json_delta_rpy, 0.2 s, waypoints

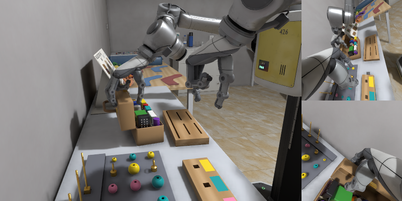R 684 75 143, 6 1 -100, 99 11 6, 62, tips 12 12 134, 26 90 135, 7 90 135, -11 43 71. L 504 288 204, 1 0 -100, -50 86 0, 27, tips 14 -21 135, 16 -80 136, 7 -47 80, -11 -43 71. Base. Camera 698 730 354, -13 -94 -31, -99 15 -3

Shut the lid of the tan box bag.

{"right": {"position": {"x": -19.3, "y": -2.5, "z": 3.8}, "rotation": {"roll": 0.6, "pitch": -7.6, "yaw": -0.1}, "grip": 0.59, "thumb": {"thumb_x": 0.5, "thumb_y": 0.7, "thumb_z": 0.0}, "index": {"index_x": -0.1, "index_y": -1.0, "index_z": 0.0}, "middle": {"middle_x": -0.1, "middle_y": -1.1, "middle_z": -0.1}, "ring": {"ring_x": 0.0, "ring_y": 0.4, "ring_z": -0.2}}, "left": {"position": {"x": 0.0, "y": -0.1, "z": 0.0}, "rotation": {"roll": 0.1, "pitch": 0.0, "yaw": 0.0}, "thumb": {"thumb_x": 0.5, "thumb_y": 0.0, "thumb_z": 0.1}, "index": {"index_x": 0.0, "index_y": 0.1, "index_z": 0.0}, "middle": {"middle_x": 0.0, "middle_y": -0.1, "middle_z": 0.2}, "ring": {"ring_x": 0.0, "ring_y": 0.4, "ring_z": -0.1}}}
